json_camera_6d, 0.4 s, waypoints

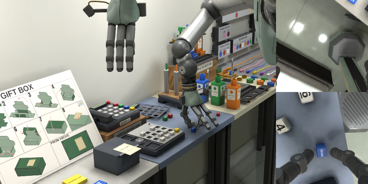R 223 133 1850, 12 97 21, 64 9 -77, 24, tips 0 -21 145, 23 103 129, 0 20 147, -23 103 129. L -30 -85 1130, 4 95 31, 16 -32 94, 126, tips 0 76 145, 23 -74 147, 0 -74 147, -23 -74 147. Base. Camera 743, -3 -95 -31
{"right": {"position": [0.223, 0.133, 1.850], "rotation": [0.761, -0.230, 0.607, 0.637, 0.086, -0.766], "gripper": 0.024, "thumb": [0.000, -0.021, 0.145], "index": [0.023, 0.103, 0.129], "middle": [0.000, 0.020, 0.147], "ring": [-0.023, 0.103, 0.129]}, "left": {"position": [-0.030, -0.085, 1.130], "rotation": [-0.986, -0.017, 0.165, 0.162, -0.315, 0.935], "gripper": 0.126, "thumb": [0.000, 0.076, 0.145], "index": [0.023, -0.074, 0.147], "middle": [0.000, -0.074, 0.147], "ring": [-0.023, -0.074, 0.147]}, "base": [0.000, 0.000, 0.000]}

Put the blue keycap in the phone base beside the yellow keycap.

{"right": {"position": [0.224, 0.140, 1.852], "rotation": [0.757, -0.229, 0.612, 0.641, 0.085, -0.762], "gripper": 0.011, "thumb": [0.000, -0.015, 0.145], "index": [0.023, 0.102, 0.129], "middle": [0.000, 0.012, 0.147], "ring": [-0.023, 0.102, 0.129]}, "left": {"position": [-0.029, -0.086, 1.130], "rotation": [-0.986, -0.018, 0.165, 0.162, -0.314, 0.935], "gripper": 0.126, "thumb": [0.000, 0.076, 0.145], "index": [0.023, -0.074, 0.147], "middle": [0.000, -0.074, 0.147], "ring": [-0.023, -0.074, 0.147]}, "base": [0.000, 0.000, 0.001]}
